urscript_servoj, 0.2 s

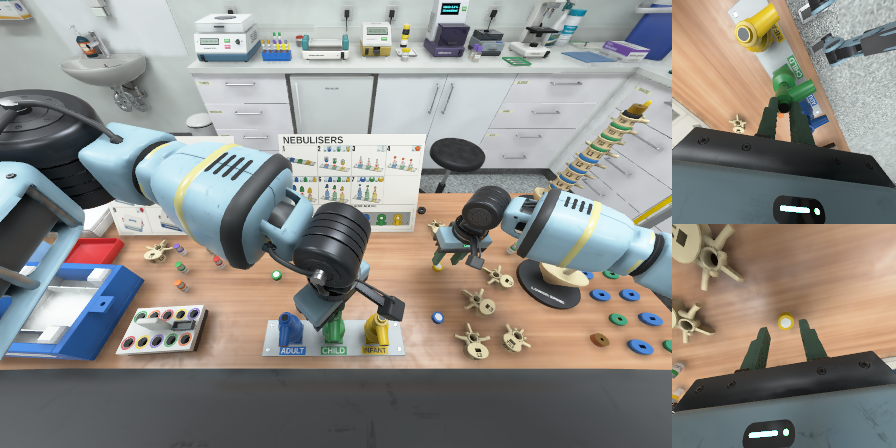R joints 90 53 -87 99 75 -77 45, 485 -299 56, 1 2 -100, -3 100 2, 41. L joints 119 12 -102 123 -90 78 -24, 308 4 181, 0 1 -100, -72 69 0, 17. Torso joints 444. Base. Head 0 50. Camera 169 0 592, 64 0 -77, 0 -100 0
servoj([1.5746, 0.9325, -1.5184, 1.7284, 1.3084, -1.3377, 0.7913]) # right
rq_move(159) # right
servoj([2.0854, 0.2175, -1.7762, 2.1482, -1.5634, 1.3616, -0.4187]) # left
rq_move(215) # left
set_torso([0.444])
set_base([0.000, 0.000, 0.0000])
set_head([0.0000, 0.8788])

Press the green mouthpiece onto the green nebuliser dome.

servoj([1.5728, 0.9309, -1.5188, 1.7262, 1.3057, -1.3362, 0.7921]) # right
servoj([2.0772, 0.2180, -1.7843, 2.1471, -1.5758, 1.3556, -0.4189]) # left
rq_move(236) # left
set_base([0.000, 0.000, -0.0001])
